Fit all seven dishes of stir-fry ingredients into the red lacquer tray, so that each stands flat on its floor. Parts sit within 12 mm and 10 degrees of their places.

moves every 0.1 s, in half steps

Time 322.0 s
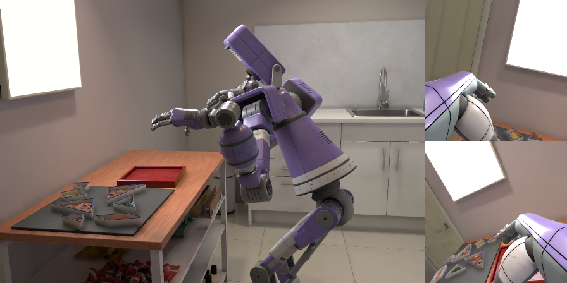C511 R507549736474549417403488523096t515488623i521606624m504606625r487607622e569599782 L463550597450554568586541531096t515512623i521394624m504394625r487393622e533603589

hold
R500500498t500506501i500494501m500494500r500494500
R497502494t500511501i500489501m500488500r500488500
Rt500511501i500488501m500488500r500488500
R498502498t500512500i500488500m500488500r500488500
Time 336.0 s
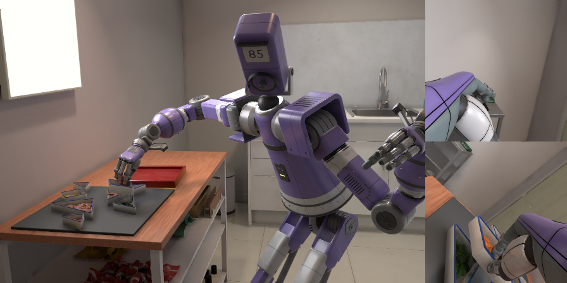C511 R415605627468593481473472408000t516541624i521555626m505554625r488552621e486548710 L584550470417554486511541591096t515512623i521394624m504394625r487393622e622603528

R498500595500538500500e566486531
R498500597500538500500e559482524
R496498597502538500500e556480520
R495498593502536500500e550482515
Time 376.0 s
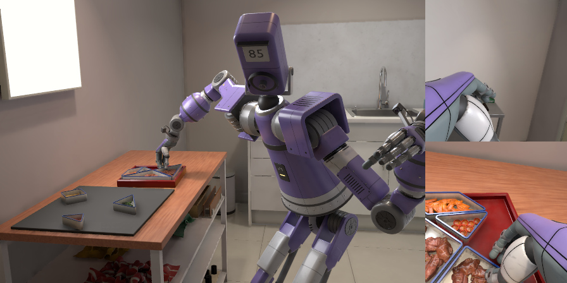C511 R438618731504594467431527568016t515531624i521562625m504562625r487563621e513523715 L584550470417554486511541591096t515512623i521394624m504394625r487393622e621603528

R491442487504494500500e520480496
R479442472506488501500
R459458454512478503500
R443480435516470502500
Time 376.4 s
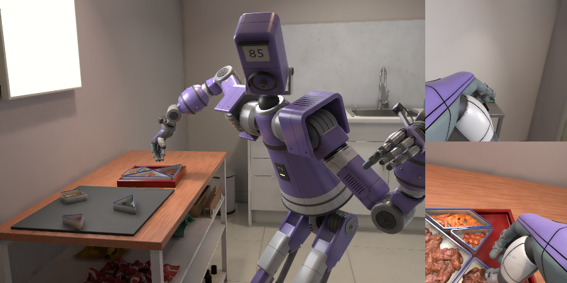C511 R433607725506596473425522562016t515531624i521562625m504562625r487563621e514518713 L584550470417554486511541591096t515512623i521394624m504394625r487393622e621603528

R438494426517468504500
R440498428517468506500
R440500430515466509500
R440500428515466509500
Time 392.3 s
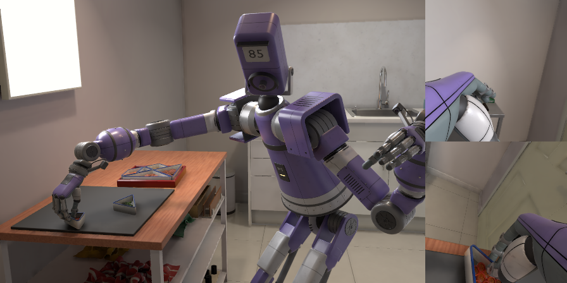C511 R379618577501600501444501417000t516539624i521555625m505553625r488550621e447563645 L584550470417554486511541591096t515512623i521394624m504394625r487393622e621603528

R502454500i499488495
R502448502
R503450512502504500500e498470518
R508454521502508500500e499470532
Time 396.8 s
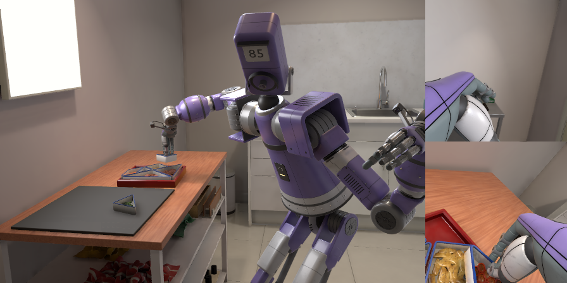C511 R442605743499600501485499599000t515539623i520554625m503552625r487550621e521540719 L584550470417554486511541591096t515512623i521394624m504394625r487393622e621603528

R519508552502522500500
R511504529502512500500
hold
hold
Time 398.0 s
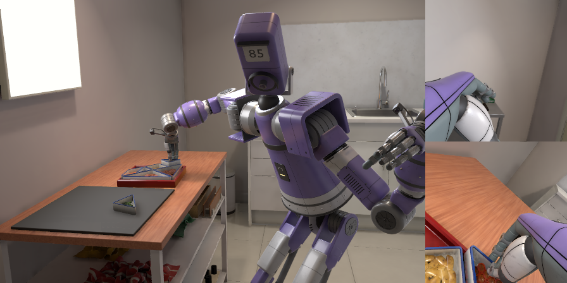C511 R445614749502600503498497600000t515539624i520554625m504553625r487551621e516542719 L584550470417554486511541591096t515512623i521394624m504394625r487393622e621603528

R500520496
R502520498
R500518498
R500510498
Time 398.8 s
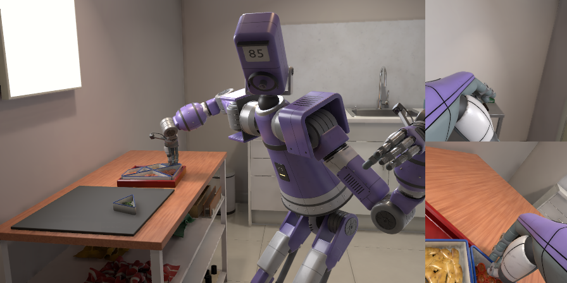C511 R445619749503600503498497600000t515539624i520554625m504553625r487551621e515543719 L584550470417554486511541591096t515512623i521394624m504394625r487393622e621603528

Rt500513496i500491497m500497499
Rt500504499i500497499m500499500r500499500
Rt500499500i500501500m500501500r500501500
Rt500499500m500501500r500501500
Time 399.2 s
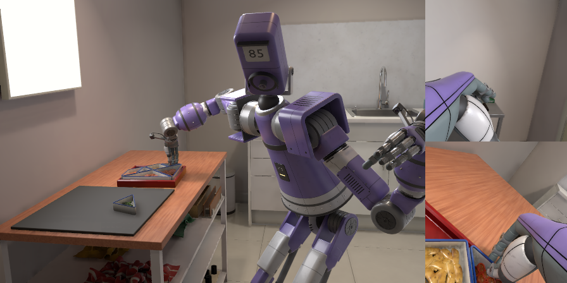C511 R445619748503600503498497600003t515537624i520556626m504554626r487551622e515543719 L584550470417554486511541591096t515512623i521394624m504394625r487393622e621603528

Rt500498500i500502500m500502500r500502500
Rt500498500i500502500m500503500r500503500
Rt500494500i500505500m500507500r500508500
Rt500496500i500505500m500507500r500508500
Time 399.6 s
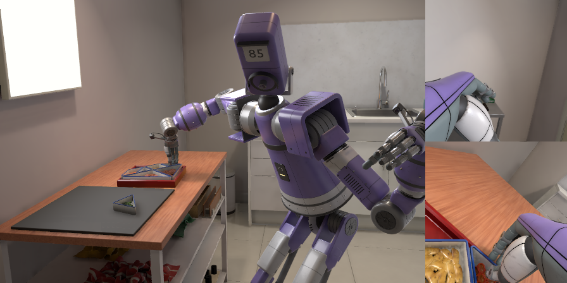C511 R445619748503600503498497600011t515533624i520559625m504559626r487557622e515543719 L584550470417554486511541591096t515512623i521394624m504394625r487393622e621603528

Rr500508500
hold
hold
hold
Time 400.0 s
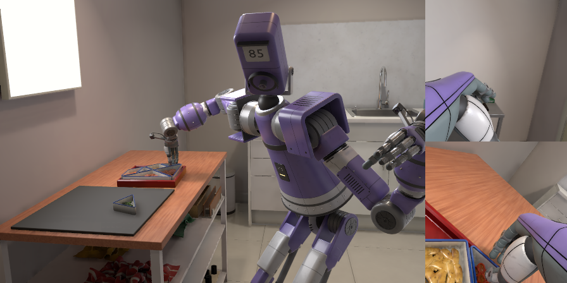C511 R445619748503600503498497600015t515532624i521562626m504562626r487563622e515543719 L584550470417554486511541591096t515512623i521394624m504394625r487393622e621603528

R500480500
R500456496e518498502
R496446480500496500500
R490448461498490500500
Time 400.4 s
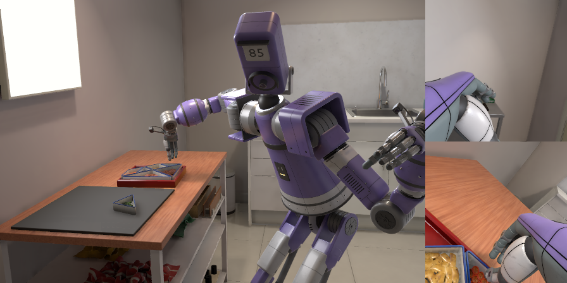C511 R444609746503600503495498600015t515532624i521562626m504562626r487563622e517542719 L584550470417554486511541591096t515512623i521394624m504394625r487393622e621603528

R481466434498484500500
R474484408498480500500
R469496399498478500500
R467498397498476500500
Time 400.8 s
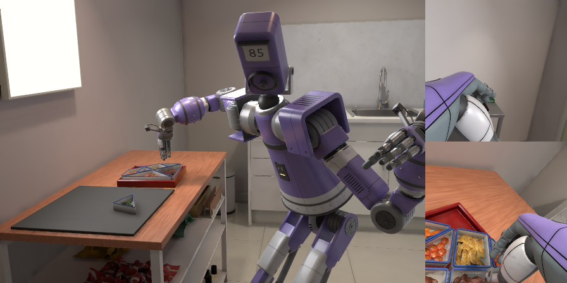C511 R438606726502600502480499598015t515532624i521562626m504562626r487563622e515540719 L584550470417554486511541591096t515512623i521394624m504394625r487393622e621603528

R465500399496476500500e461512494
R461500397496476500500e455516493
R461500395496476498500
R461500397498476498500
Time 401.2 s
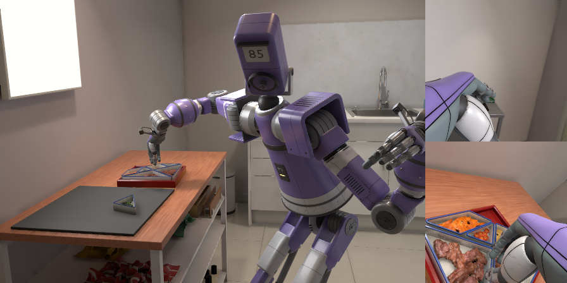C511 R430606703502600500462501593015t515532624i521562626m504562626r487563622e505543717 L584550470417554486511541591096t515512623i521394624m504394625r487393622e622603528

R462502399498476500500
R462500399496476500500
R463500397496476500500
R467500397498478500500
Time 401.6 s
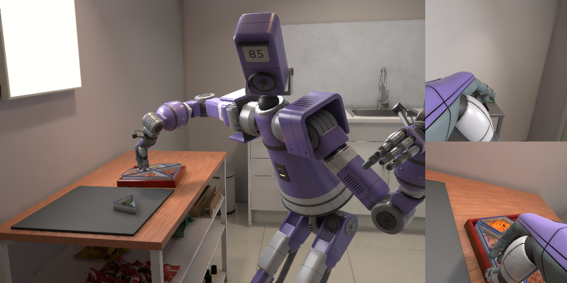C511 R422606680502600499446502584015t515532624i521562626m504562626r487563622e491545712 L584550470417554486511541591096t515512623i521394624m504394625r487393622e622603528

R471500396498478498500
R473500392496476498500
R479502394496476500500
R483500391498476500500
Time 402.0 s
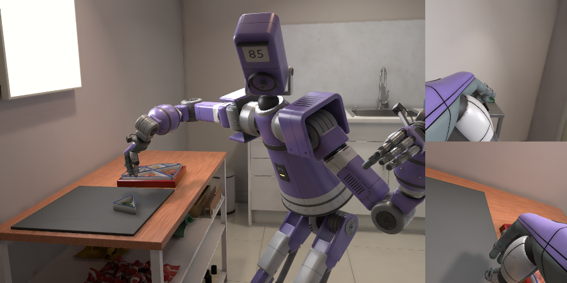C511 R417606657503600497432504573015t515532624i521562626m504562626r487563622e476549703 L584550470417554486511541591096t515512623i521394624m504394625r487393622e622603528

R485504393498476498500
R483508393498474498500e442510442
R481514393498474498500
R480516400498478500500
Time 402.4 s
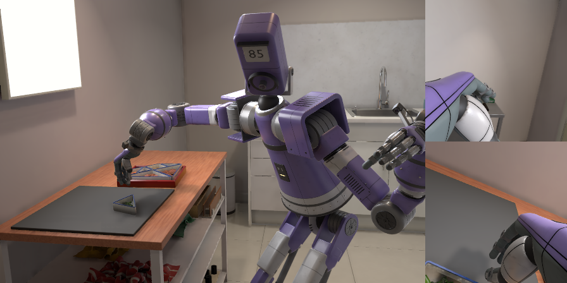C511 R413608633505600497419506559015t515532624i521562626m504562626r487563622e463552690 L584550470417554486511541591096t515512623i521394624m504394625r487393622e622603528

R481520413498480498500
R484516437498486500500
R491510469498492500500
hold
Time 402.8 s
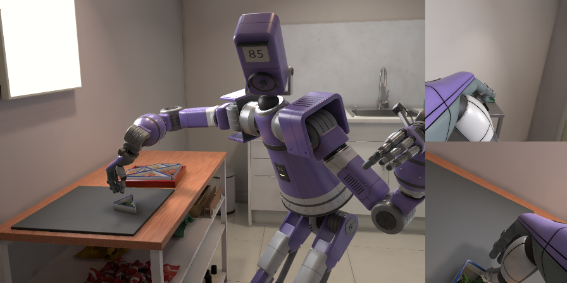C511 R410611622506600497414507551015t515532624i521562626m504562626r487563622e457555681 L584550469417554486511540591096t515512623i521394624m504394625r487393622e621603528

R500500500
hold
R500502500
R500514500
R500528502
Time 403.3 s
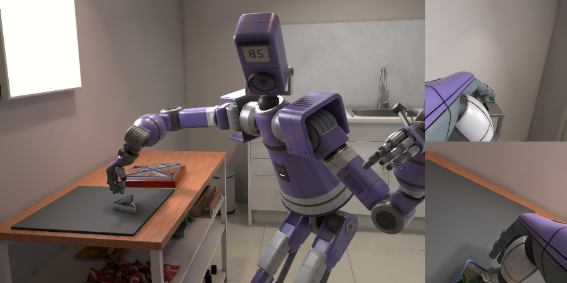C511 R410612622506600496414507551015t515532624i521562626m504562626r487563622e457556681 L584550470417554486511541591096t515512623i521394624m504394625r487393622e621603528

R500532500
R500528500t500503500i500497500m500496500r500497500
R502524500t500505500i500495500m500494500r500495500
R500518500t500505500i500494500m500494500r500495500
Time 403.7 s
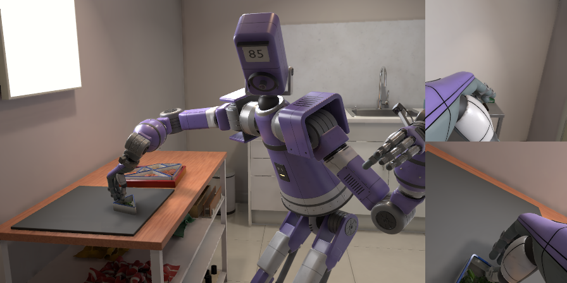C511 R410618622506600497414507551010t515534624i521560626m504559626r487560622e457558680 L584550470417554486511541591096t515512623i521394624m504394625r487393622e621603528

R500512500t500505500i500494500m500494500r500495500
Rt500505500i500494500m500494500r500495500
Rt500505500i500494500r500495500
Rt501512496i500493497m501496498r500493500
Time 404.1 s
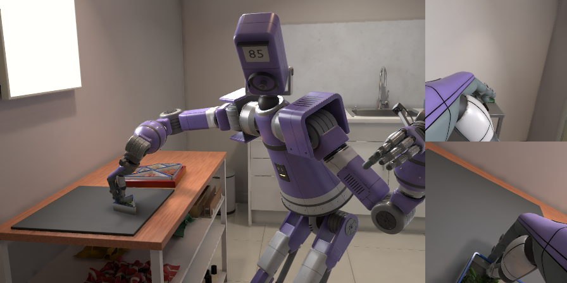C511 R410620622506600496414507551002t515537625i521554626m503554627r487554622e457558680 L584550470417554486511541591096t515512623i521394624m504394625r487393622e621603528

Rt503525488i499487493m501493495
Rt505535481i499482490m501490494r501494498
Rt504533482i499481490r502494497
Rt503532483i500478490m501490495
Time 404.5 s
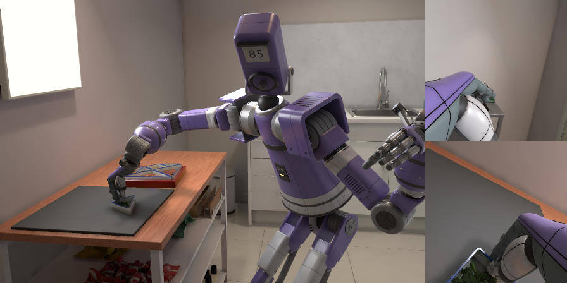C511 R410620622506600497414507551000t516541624i519555626m504552625r487549621e457558680 L584550470417554486511541591096t515512623i521394624m504394625r487393622e621603528

R500496500i500477489r501497499
R500478500r500499499
R500454500
R498438504500502500500e501474506
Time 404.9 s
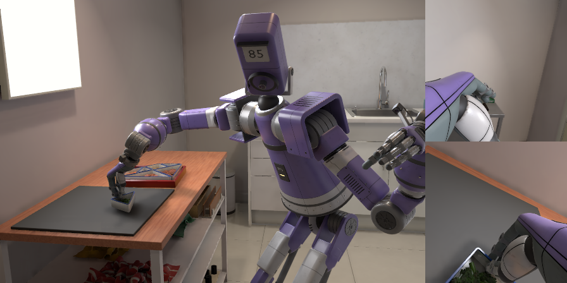C511 R410615622506600496414507551000t517540624i521555626m505552625r488549621e457557681 L584550470417554486511541591096t515512623i521394624m504394625r487393622e621603528

R501438512500504500500
R501450526500506500500
R500470536500508500500
R501486526
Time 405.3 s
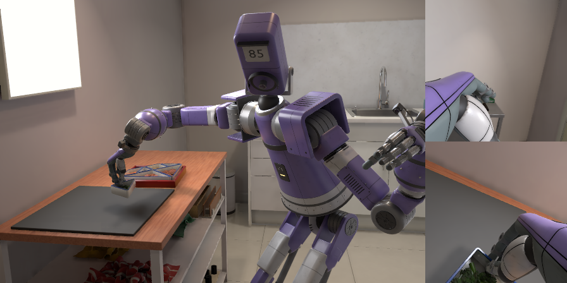C511 R410605627505600496417506555000t517540624i522555626m505552625r488549621e459553684 L584550470417554486511541591096t515512623i521394624m504394625r487393622e621603528

hold
hold
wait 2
Rt501532483
R500500504500502500500
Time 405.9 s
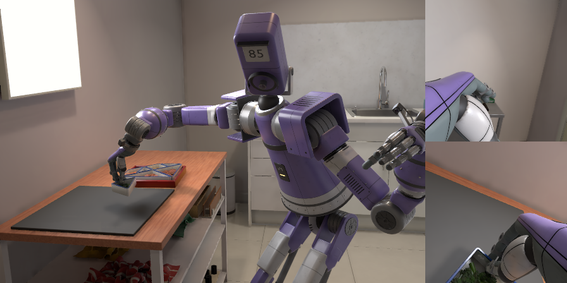C511 R410604628505600496417506555000t517540624i522555626m505552625r488549621e459552685 L584550470417554486511541591096t515512623i521394624m504394625r487393622e621603528

R499500512
R499498534500506500500
R500498560500512500500
R502500582500518500500
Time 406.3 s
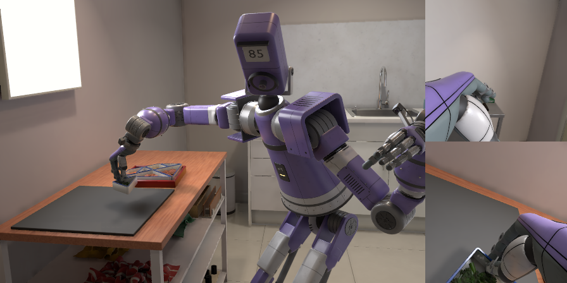C511 R410604636505600496420506560000t517540624i522555626m505552625r488549621e463552690 L584550469417554486511541591096t515512623i521394624m504394625r487393622e621603528

R502500596500520500500
R501498606500522500500
R501498610500524502500
R501500606500522502500
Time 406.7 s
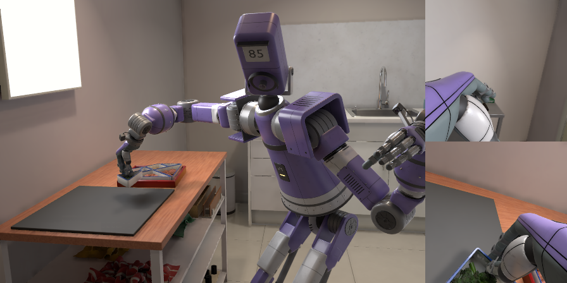C511 R410604658503600495431506572000t517540624i522555626m505552625r488549621e473550701 L584550470417554486511541591096t515512623i521394624m504394625r487393622e621603528

R501500608502522500500
R501500608502524500500t500531483
R501498608500524502500
R503498608500522502500e543494528
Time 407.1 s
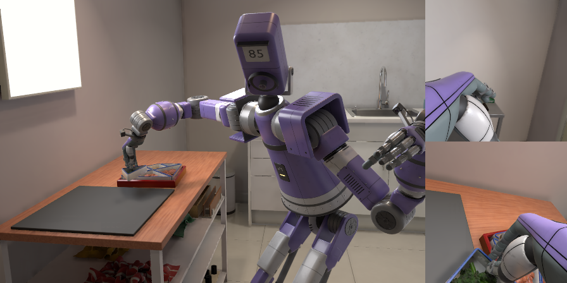C511 R411604682502600496445505583000t517540624i521555626m505552625r488549621e484547709 L584550470417554486511541591096t515512623i521394624m504394625r487393622e621603528

R503500608502522500500e536498520
R501500606502522500500e530496515
R501500608502522502500e528494513
R501498606500522502500e521498510
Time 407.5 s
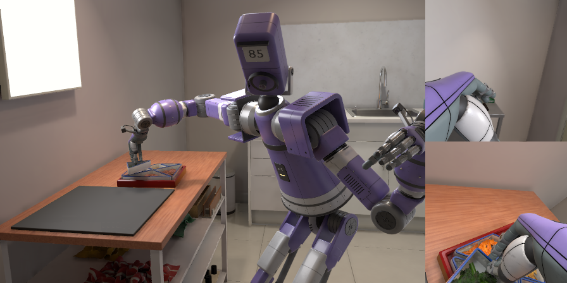C511 R411604706501600496460504591000t517540624i521554626m505552625r488550621e491546712 L584550470417554486511541591096t515512623i521394624m504394625r487393622e621603528

R501498606500522500500
R501500608502524500500
R501502608502524502500
R501504606502522502500
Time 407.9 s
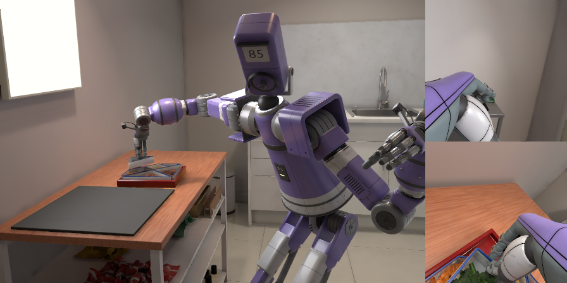C511 R411605730500600496476504597000t517540624i521554626m505552625r488550621e493546713 L584550470417554486511541591096t515512623i521394624m504394625r487393622e622603528

R501508606502522502500
R502510594502520502500
R500510576502516500500
R499506548502510500500
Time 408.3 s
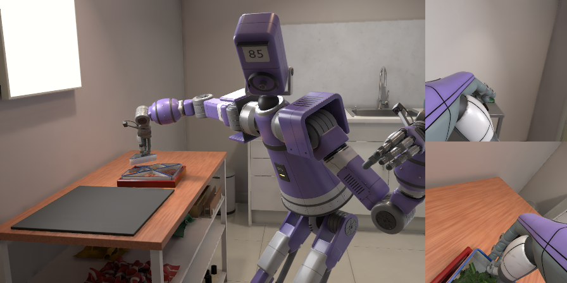C511 R412607751499600497491503600000t517540624i521554626m505552625r488550621e488547711 L584550470417554486511541591096t515512623i521394624m504394625r487393622e622603528

R498502520
hold
hold
hold
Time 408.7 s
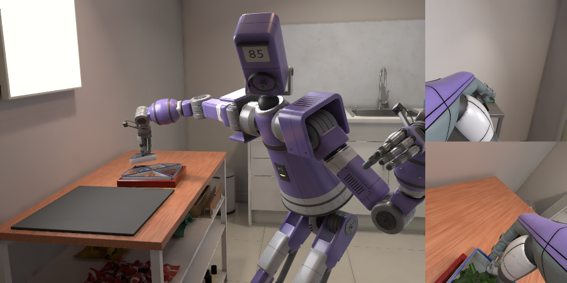C511 R412607754499600498493502600000t517540624i521554626m505552625r488550621e487547710 L584550470417554486511541591096t515512623i521394624m504394625r487393622e622603528

hold
R500512500496502500500t499531484i498477489
R498522500494504503500
R498524500
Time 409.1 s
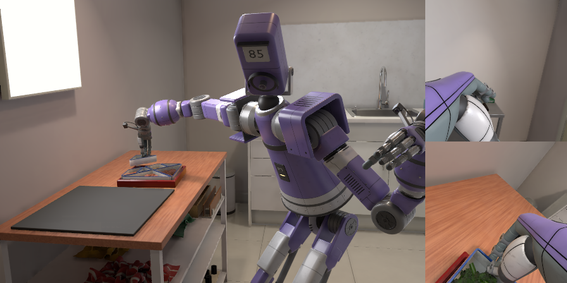C511 R411610754498600496494504600000t516540624i520554626m505552625r488550621e486547710 L584550470417554486511541591096t515512623i521394624m504394625r487393622e622603528

R502520498
R504518496
R502518496
R502518498
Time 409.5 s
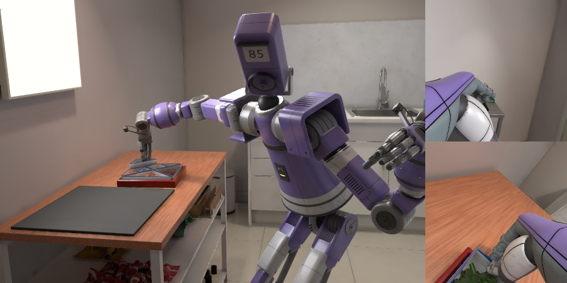C511 R411614753498600496494504600000t516540624i520554626m505552625r488549621e485548709 L584550470417554486511541591096t515512623i521394624m504394625r487393622e622603528

R502518498
R500518498
R500518498
R500510498
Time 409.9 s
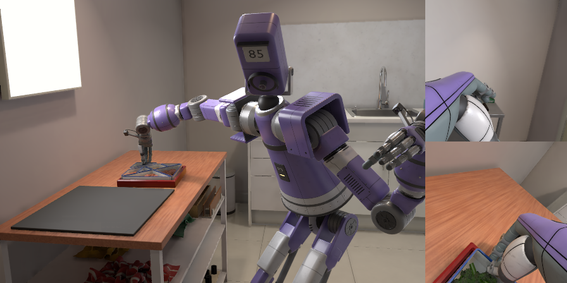C511 R412618753498600496494504600000t516540624i520554626m505552625r488549621e484548709 L584550470417554486511541591096t515512623i521394624m504394625r487393622e622603528

hold
hold
hold
R500500500t499517493i500488495m500495498r500499500
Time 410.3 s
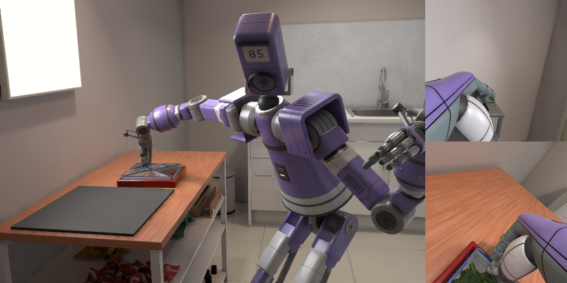C511 R412619752498600496494504600000t516540624i520554626m505552625r488549621e484548709 L584550470417554486511541591096t515512623i521394624m504394625r487393622e622603528

Rt500501500i500499500m500499500r500499500
R500500500t500499500i500501500m500501500r500501500
R500500500t500499500i499502500m500502500r500502500
Rt500499499i500502499m500503499r500503500
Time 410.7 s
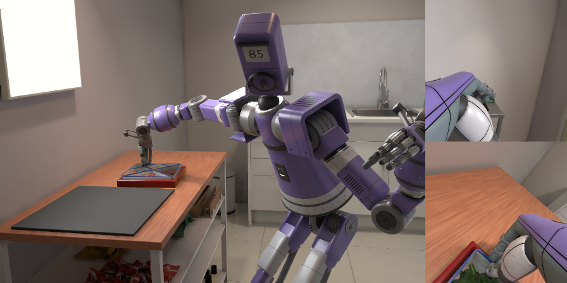C511 R412619752498600495494504600003t516537624i520556626m505554626r487550621e484548709 L584550470417554486511541591096t515512623i521394624m504394625r487393622e622603528

Rt500498500i500503500m500503500r500504500
Rt499493500i500507500m500507500r500511500
Rt499494500i501505500m499507500r500509500
Rt499497500i501504500r500507500
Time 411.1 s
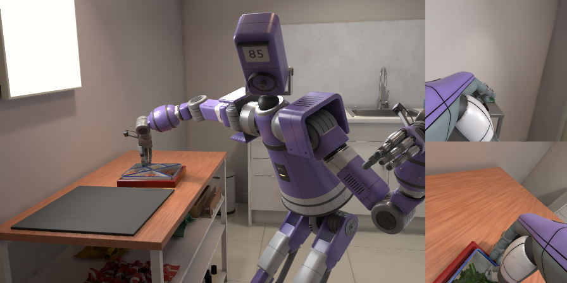C511 R412619752498600495494504600014t516532624i520562626m505560625r487560621e484548709 L584550470417554486511541591096t515512623i521394624m504394625r487393622e622603528

Ri501501500
hold
hold
R500480500
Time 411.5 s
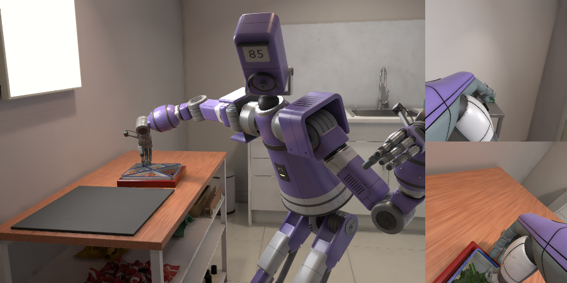C511 R412618752498600495494504600016t515532624i521563626m504562625r487562621e484548709 L584550470417554486511541591096t515512623i521394624m504394625r487393622e622603528

R500458500t500497500i500503500m500503500r500503501
R502444498t500491500i500508500m500508500r500509501
R505438493t500486500i500513500m500513500r500511500
R520440480t500483500i500516500m500516500r500516500e536496520
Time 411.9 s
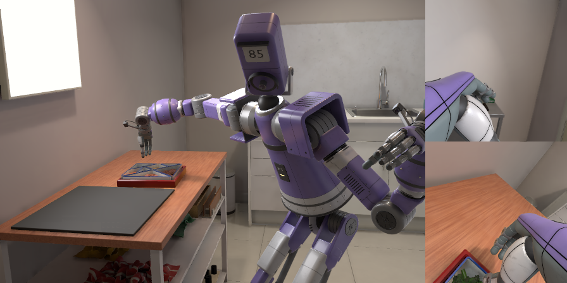C511 R413606751498600496494504600036t515521624i521573626m504573625r487572622e488546711 L584550470417554486511541591096t515512623i521394624m504394625r487393622e622603528

R537444464t500482500i500517500m500517500r500513500e553494525
R555458446t500482500i500518500m500518500r500516501
R569472431t500482500i500517500m500518500r500519500
R573480424t500485500i500517499m500518500r500521499
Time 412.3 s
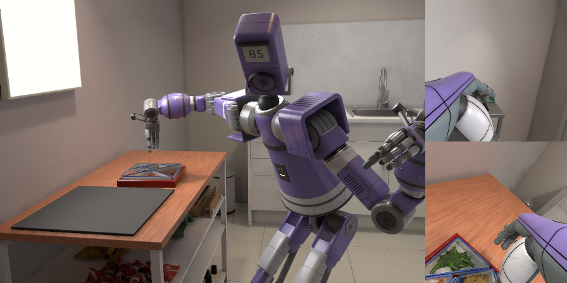C511 R425597739497600496494504600082t515498625i521596626m504596625r487594623e502544716 L584550470417554486511541591096t515512623i521394624m504394625r487393622e621603528

R574482422t500486498i500513498m500514500r500513499e566492515
R573482424r500508499e555496510
R573484424t500496499r500504500e551492507
R571484428
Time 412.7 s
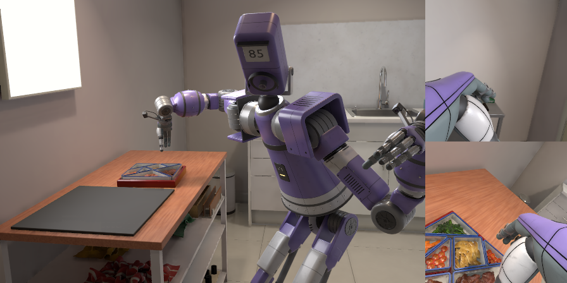C511 R441593722497600496494503600096t515488623i521606624m504606625r487606622e516542719 L584550470417554486511541591096t515512623i521394624m504394625r487393622e621603528

R564486435e538476500
R547490451e528472499
R527494471e512474497
R511498487
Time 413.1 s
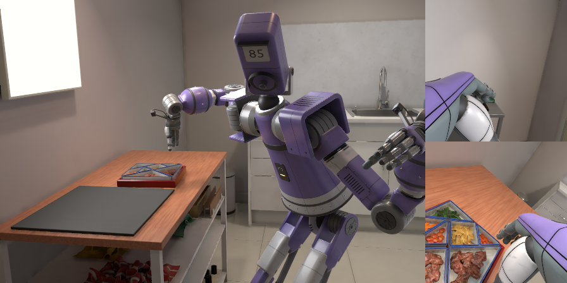C511 R450591713497600496494504600096t515488623i521606624m504606625r487607622e522537719 L584550470417554486511541591096t515512623i521394624m504394625r487393622e621603528

hold
R502502500
hold
hold
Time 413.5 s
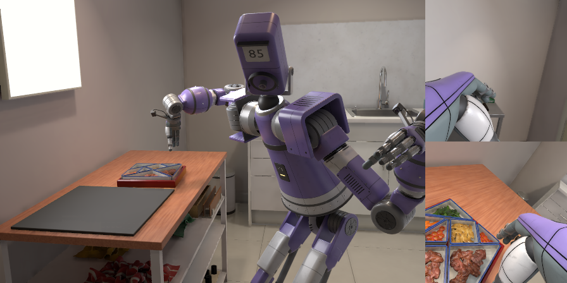C511 R450591713498600495494504600096t515488623i521606624m504606625r487607622e522536719 L584550470417554486511541591096t515512623i521394624m504394625r487393622e621603528

hold
hold
hold
